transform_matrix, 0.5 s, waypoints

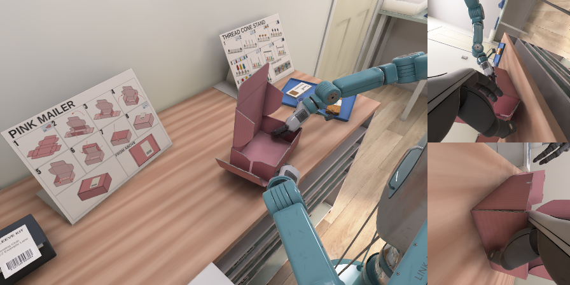R 543 -78 24, 65 9 -76, -13 99 0, 6, tips 16 37 123, 21 58 124, 4 58 125. L 376 218 99, 48 -17 -86, -8 97 -24, 52, tips 15 -13 124, 21 -80 125, 4 -80 125. Base. Camera 157 703 698, 51 -56 -65, -74 -67 0
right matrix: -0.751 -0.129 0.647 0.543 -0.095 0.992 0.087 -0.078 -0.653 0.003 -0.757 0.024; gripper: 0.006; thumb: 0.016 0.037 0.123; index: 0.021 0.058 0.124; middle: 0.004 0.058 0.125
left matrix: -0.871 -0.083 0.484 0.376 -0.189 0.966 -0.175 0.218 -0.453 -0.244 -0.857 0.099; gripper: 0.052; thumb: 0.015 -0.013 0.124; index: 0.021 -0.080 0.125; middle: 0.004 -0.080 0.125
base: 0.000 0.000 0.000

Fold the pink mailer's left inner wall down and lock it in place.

right matrix: -0.736 -0.131 0.664 0.543 -0.097 0.991 0.089 -0.080 -0.670 0.001 -0.742 0.017; gripper: 0.000; thumb: 0.015 0.044 0.121; index: 0.021 0.057 0.123; middle: 0.005 0.051 0.122
left matrix: -0.838 -0.097 0.537 0.429 -0.284 0.918 -0.276 0.293 -0.466 -0.384 -0.797 0.079; middle: 0.004 -0.080 0.126
base: 0.001 0.000 0.000
